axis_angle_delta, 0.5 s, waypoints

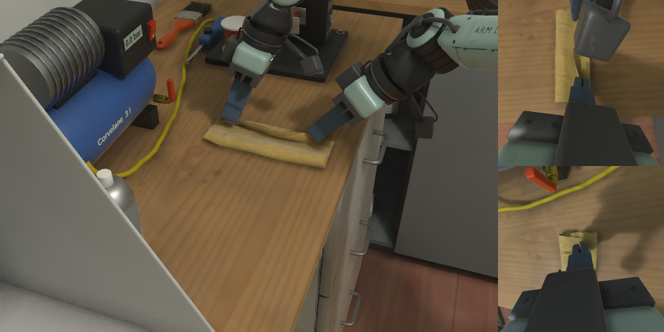R 542 -287 33, 36 16 -92, -11 -97 -21, 1. L 401 -252 34, 64 -12 -76, -41 -89 -21, 2. Camera 404 461 541, 12 -77 -63, -99 -13 -2

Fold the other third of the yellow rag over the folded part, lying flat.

right position: -0.2 -1.2 -0.6; rotation: 0.97 -0.24 0.00 15.6; gripper: 0.3
left position: -0.3 -1.0 -0.6; rotation: 0.96 -0.27 -0.01 15.4; gripper: 0.3
